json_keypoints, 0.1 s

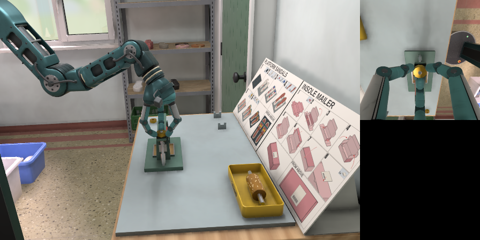R 588 -126 1040, -1 0 -100, -88 47 0, 29, tips 0 -23 151, 20 12 150, -19 11 150. Base. Camera 656 -984 1413, -1 93 -37, 100 0 -4
{"arm": {"points": [589.0, -125.5, 1160.4, 610.1, -137.1, 1040.3, 566.7, -114.1, 1040.5], "thumb": [0.0, -23.4, 150.8], "index": [20.0, 11.5, 150.2], "middle": [-19.1, 11.0, 149.8]}, "base": [0.0, 0.0, 0.000]}

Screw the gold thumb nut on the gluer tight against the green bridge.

{"arm": {"points": [588.8, -125.5, 1160.3, 603.2, -133.4, 1040.2, 573.7, -117.9, 1040.3], "thumb": [0.0, -27.4, 152.8], "index": [24.0, 13.5, 153.2], "middle": [-24.1, 14.0, 152.8]}}
